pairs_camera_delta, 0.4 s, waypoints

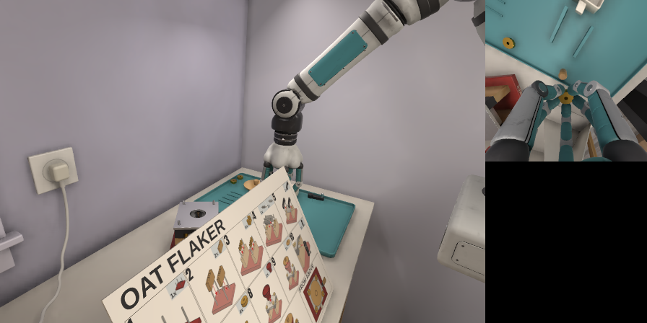R 105 88 761, -4 93 37, 58 32 -75, 21, tips 0 -18 147, 17 -6 146, 11 15 147, -11 16 146, -18 -6 146. Base. Camera 1259, 4 -93 -36

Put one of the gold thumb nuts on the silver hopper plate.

position x=-132 y=-28 z=-41 rotation rx=+0.9 ry=-17.0 rz=-6.2 grip=-15 thumb thumb_x=+0 thumb_y=+9 thumb_z=-5 index index_x=-10 index_y=+3 index_z=-5 middle middle_x=-8 middle_y=-11 middle_z=-7 ring ring_x=+7 ring_y=-11 ring_z=-7 little little_x=+12 little_y=+4 little_z=-6 | base forward=+0 left=+0 turn_left=+0.0
